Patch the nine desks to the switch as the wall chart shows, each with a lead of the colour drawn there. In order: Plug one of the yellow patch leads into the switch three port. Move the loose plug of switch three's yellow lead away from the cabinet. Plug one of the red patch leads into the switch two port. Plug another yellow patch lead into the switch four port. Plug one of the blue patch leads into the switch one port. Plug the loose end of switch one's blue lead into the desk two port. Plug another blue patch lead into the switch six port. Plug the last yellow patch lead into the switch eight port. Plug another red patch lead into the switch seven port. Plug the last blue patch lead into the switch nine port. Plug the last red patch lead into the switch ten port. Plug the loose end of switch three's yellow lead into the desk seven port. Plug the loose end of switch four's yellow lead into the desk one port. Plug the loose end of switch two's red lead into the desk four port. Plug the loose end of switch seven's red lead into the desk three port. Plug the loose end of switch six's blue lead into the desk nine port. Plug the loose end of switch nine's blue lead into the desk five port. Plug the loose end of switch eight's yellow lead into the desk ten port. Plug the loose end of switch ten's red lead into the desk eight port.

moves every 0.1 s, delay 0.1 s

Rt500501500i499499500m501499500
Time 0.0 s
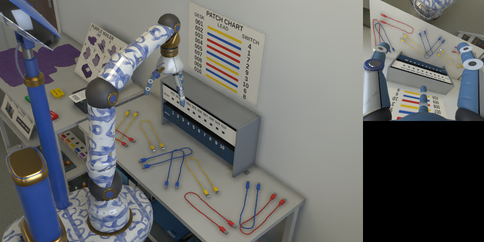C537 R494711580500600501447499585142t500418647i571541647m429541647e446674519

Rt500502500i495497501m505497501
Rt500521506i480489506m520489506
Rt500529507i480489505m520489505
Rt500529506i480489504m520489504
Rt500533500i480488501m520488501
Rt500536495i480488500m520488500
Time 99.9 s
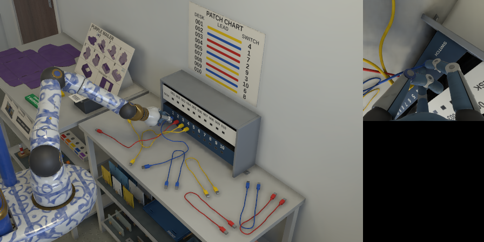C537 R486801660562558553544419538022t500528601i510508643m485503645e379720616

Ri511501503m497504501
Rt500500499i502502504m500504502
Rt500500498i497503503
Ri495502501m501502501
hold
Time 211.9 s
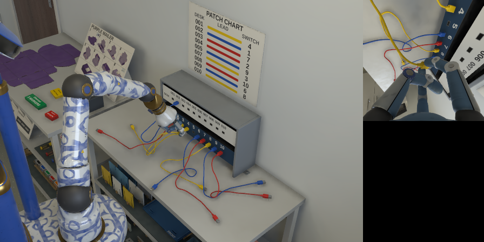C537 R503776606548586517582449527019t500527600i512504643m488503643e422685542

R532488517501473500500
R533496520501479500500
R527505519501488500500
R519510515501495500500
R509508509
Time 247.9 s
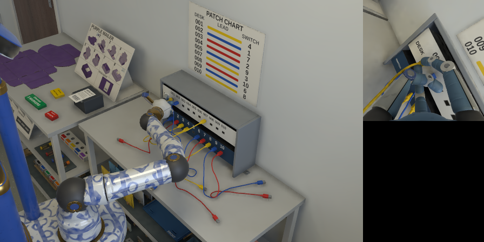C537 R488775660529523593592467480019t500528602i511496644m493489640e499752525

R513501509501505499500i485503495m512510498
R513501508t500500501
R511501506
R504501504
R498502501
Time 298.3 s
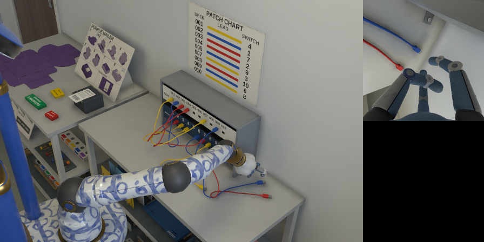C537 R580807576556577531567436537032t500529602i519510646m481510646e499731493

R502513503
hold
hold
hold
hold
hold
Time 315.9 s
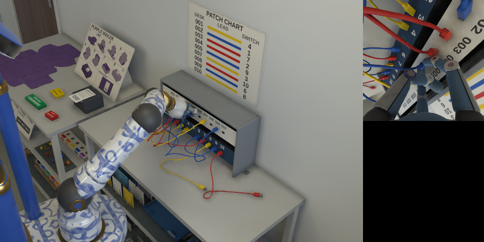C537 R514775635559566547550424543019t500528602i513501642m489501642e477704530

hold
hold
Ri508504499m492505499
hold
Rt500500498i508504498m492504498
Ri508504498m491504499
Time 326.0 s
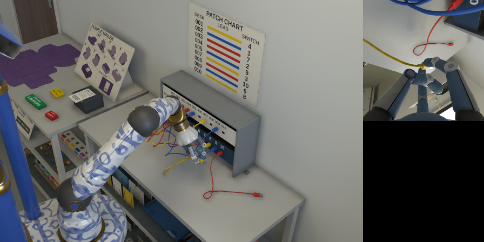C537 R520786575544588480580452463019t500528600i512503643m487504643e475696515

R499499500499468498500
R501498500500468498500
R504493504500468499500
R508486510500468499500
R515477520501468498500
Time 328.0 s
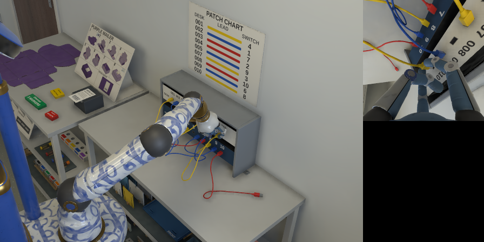C537 R539775598539587530569451553020t500529602i512503643m487504643e485705504

R505499504
R505499504
R504500503
hold
hold
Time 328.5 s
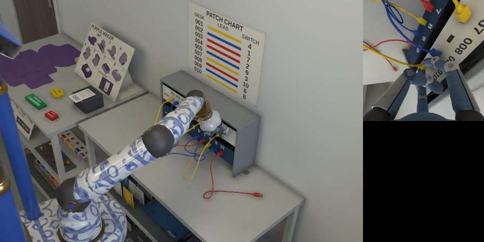C537 R540775599538587531569451553019t500528600i512501642m487502643e487707505

hold
R501501501501501499500
R501501501502503498500
R503501502503502497500
R505501504504501496500
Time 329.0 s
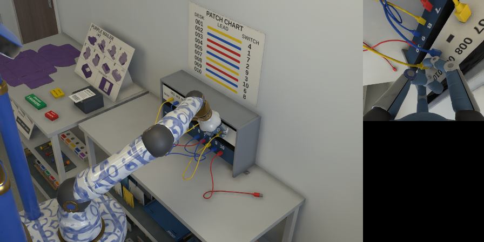C537 R541775600540586531569449551019t500528600i512501642m487502643e486706505

hold
hold
hold
Rt500501502i486500497m514499497
Ri481499490m518498491
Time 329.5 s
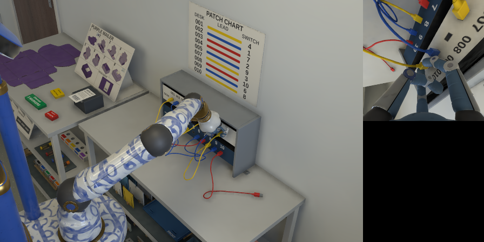C537 R541775600544584533568445549019t500528600i512499642m487501642e486706505

hold
hold
Rt500499498i482502490
Ri482502491
Rm518501491
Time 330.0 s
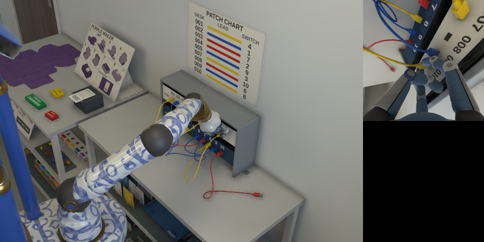C537 R542775600544584534568445549019t500528601i511498641m487499642e486706505

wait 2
R503501502501500498500
R504502503503500495500
R506502504506500491500
R507502505509500488500e493492497
R507502506509500487500e494493499
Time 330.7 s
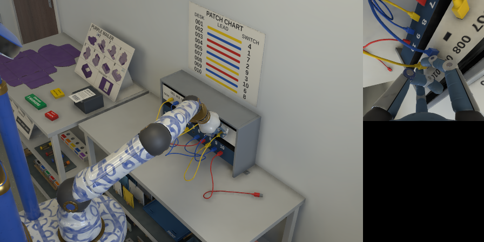C537 R543775601549579537564438546020t500528600i511495640m487497641e484704504

R507502506508500489500e496495501
R508502507505500494500e500500503
R509501507
hold
hold
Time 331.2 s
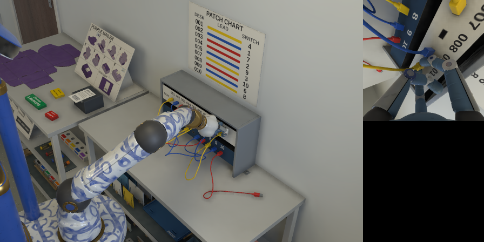C537 R545774603560566545554425538021t500528600i511493639m487494639e482701504

R502502501
R498503498
R495504496
R494503495
R496502497
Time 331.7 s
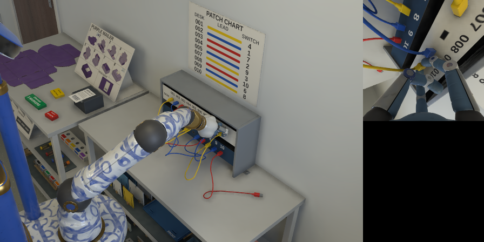C537 R544775602560566545554425538019t500528600i511498641m487499641e481700503

hold
hold
Ri508504499m492504499
hold
Ri508504498m492504498
Rt500501501i508504498m491505499
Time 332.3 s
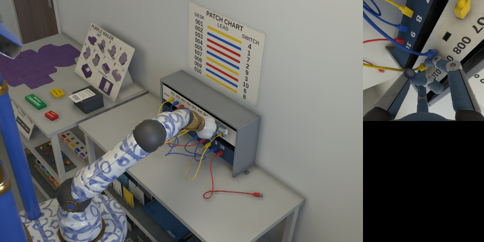C537 R543776601560566545554425538024t500528600i515504641m483504642e481700503

Ri508503497m496503500
Rt500501502i510504499m499501501
Rt500500501i512505502
Ri510503505
Ri504500504
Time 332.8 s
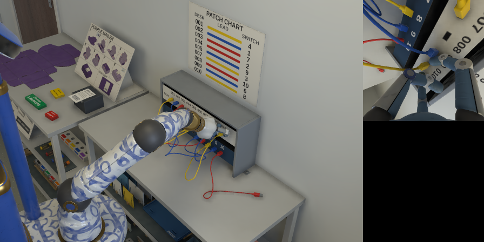C537 R543775601560566545554425538036t500529602i523509638m477508642e481700503

Ri498496503
Ri494494502
Ri494493501
R499500499i495493501
R494492495i500496501
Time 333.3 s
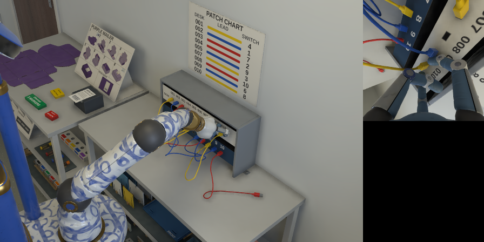C537 R543775601560566545554425538032t500528602i519506642m478508642e481700503

R488484488i506500501
R486483475i505505502m501501502
R488491463i501507502m503502503e476480474
R498508454499504501500i498506503m504502503e485489474
R510524450498509502500m503501503e498500479
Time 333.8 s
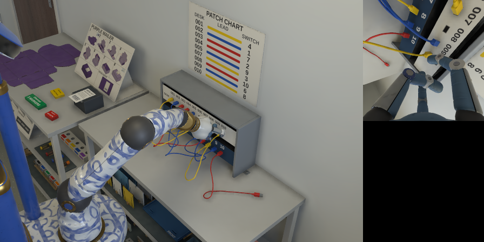C537 R537770591561565545554424538033t500528602i521506644m478509643e472692495

R522533453498516503500i498502502e510509489
R529535458498523505500m501500501e518516500
R535535466497526506500e525522509
R541536471497527506500e531529515
R545537482498525505500e534537521
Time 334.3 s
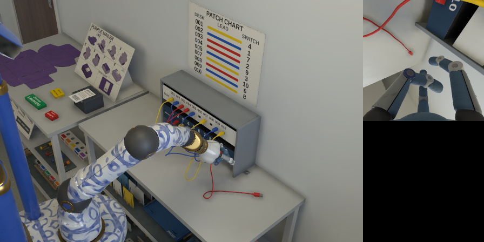C537 R550786567567571522568430521031t500528602i519511646m481510646e478697491

R548538492499523504500e535544526
R544537500499518503500
R535534502499513502500
R522529502500508501500
R511523501500504500500
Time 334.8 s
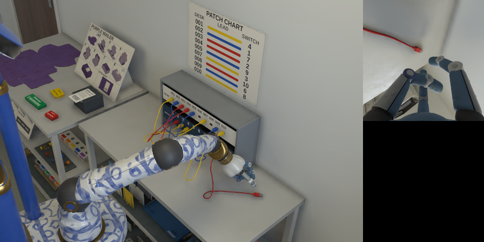C537 R572806562564577496576436496031t500528602i518511646m482510646e494718503

R504514501
hold
hold
hold
R499505500500501500500
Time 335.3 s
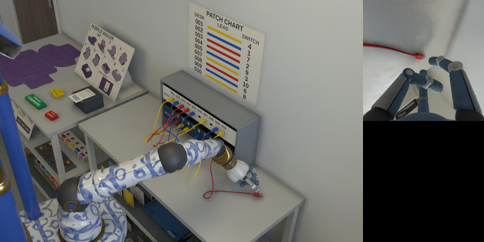C537 R575812562564577494576436493031t500528602i518511646m482510646e496724506

R499511501
R499516501500501500500
R499517501500501500500
R499513501
R500508500
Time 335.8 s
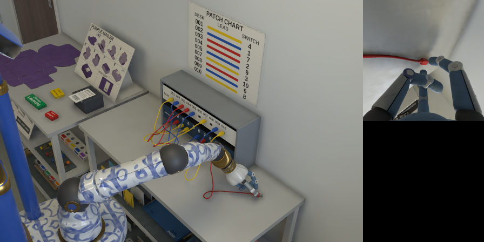C537 R574818563564577493576436492031t500528602i518511646m482510646e497727508

hold
R500501500
hold
hold
Ri491495498m510495497
Ri487492493m513493493
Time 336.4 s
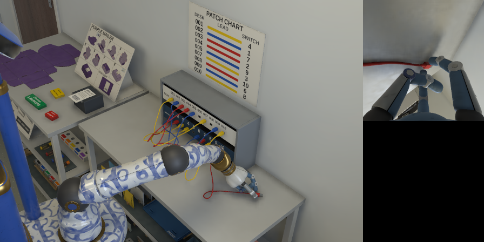C537 R574820563564577493576436492031t500528602i518511646m482510646e498728509

Ri487492493m513493493
Ri487493492m513493492
Ri486496492m514496492
Ri485498492
Rm514498492
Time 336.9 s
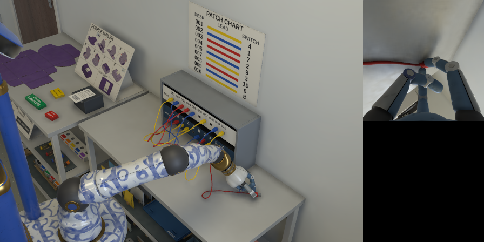C537 R574820563564577493576436492020t500528602i512504643m488504643e498728509

hold
Rt500500498
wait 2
R499489500
R499477501e496488493
R495465503500497500500
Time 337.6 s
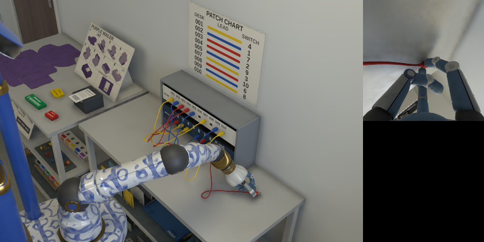C537 R574817563564577493576436492020t500528600i512503643m488504642e497727508

R491458506500493500500
R485452509500489500500
R481448513500487500500
R479448515500486500500e481469484
R476450516500485501500e481473483
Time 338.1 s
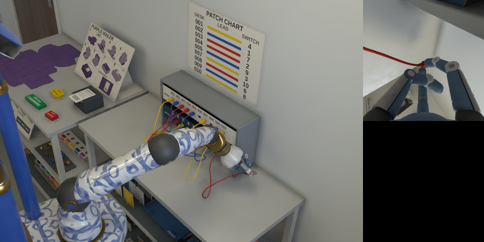C537 R567793568564576504576435505020t500528600i512503643m488504642e490712502

R470456520500483501500e480475486
R464464525500483500500e481478491
R459476529500484501500
R456485532500484501500
R454490534500484501500
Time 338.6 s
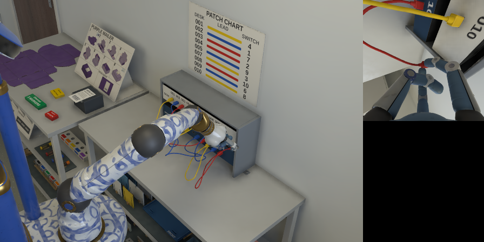C537 R548774581560577523572436527020t500528600i512503643m488504642e480699496

R453491534500484501500
R454492534500484501500e495495504
R457494534500485501500e499499507
R470500535500487501500e506505512
R485506534500490500500e511512517
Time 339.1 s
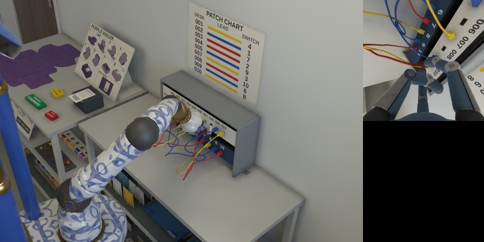C537 R524770599550577538562437547020t500528600i512503643m488504642e476695499

R501510526501494500500e513515516
R510510517
R508505508
R503502502500500500500
hold
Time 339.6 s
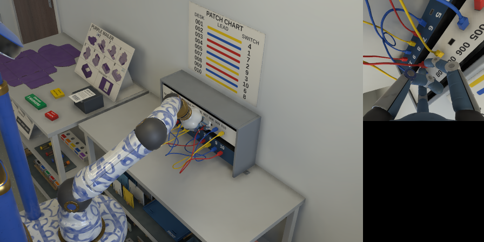C537 R525774610547577542559437551020t500528600i512503643m488504642e481701507

hold
Rt500500502
R502499501499503501500
R503498502497505502500
R504499503497504502500t500500499
R504500503t500500498
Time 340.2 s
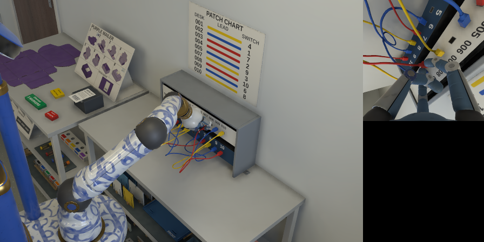C537 R526774610548579539561439550020t500528602i512503643m488504642e482702508

R504500504
R505500504
R506499504
R506499504
hold
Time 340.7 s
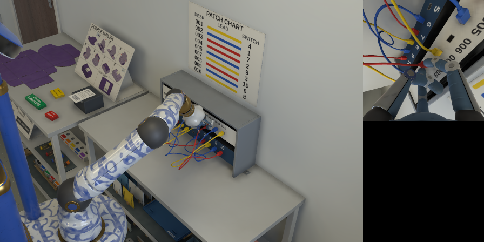C537 R528774612547580537563440550019t500528600i512502642m488502642e483703511

R503501502
hold
hold
R499501498
R495501495
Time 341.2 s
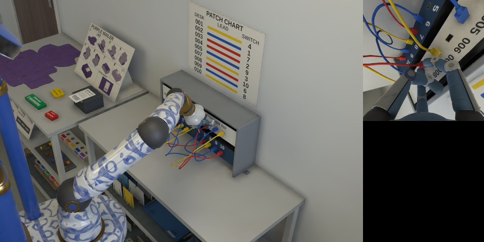C537 R528774612547580537563440550019t500528600i512500641m488501641e483704512

R492501493
R491500493
hold
hold
R499500500
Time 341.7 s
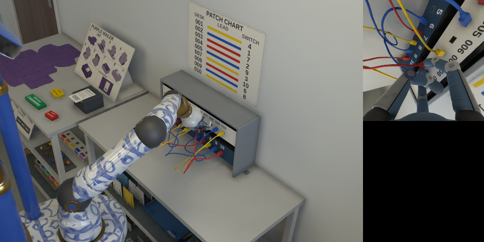C537 R525774609548580537562439549019t500528600i512502642m488503642e481701509

hold
hold
R500500502499501495500
R500500503498501491500
R502500504
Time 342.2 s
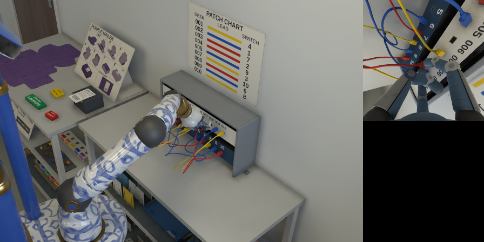C537 R525774610550579536561438549019t500528600i512502642m488503642e480701510

R505499504
R506500504500500499500
R504500504
R504499505
R506499504
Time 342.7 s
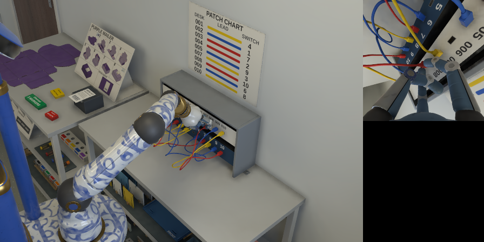C537 R527774612555576535557435550019t500528600i512502642m488503642e480701513

R504500503
hold
hold
hold
hold
R503501499502498500500
